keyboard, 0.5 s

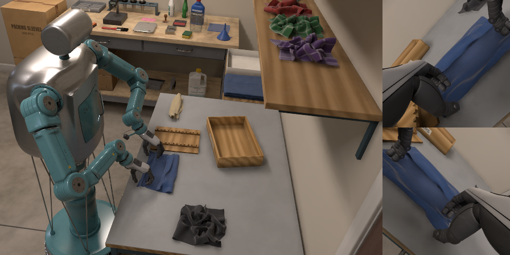R -156 1143 1115, 2 100 0, 100 -2 -6, 38, tips 15 20 125, 21 73 126, 4 74 125. L -123 1144 1300, 2 100 0, -98 2 20, 38, tips 15 -20 124, 21 -73 125, 4 -73 125. Base. Camera 1960, 4 59 80, 100 -6 0

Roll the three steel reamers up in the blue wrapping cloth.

R> f4 x1 L> f3
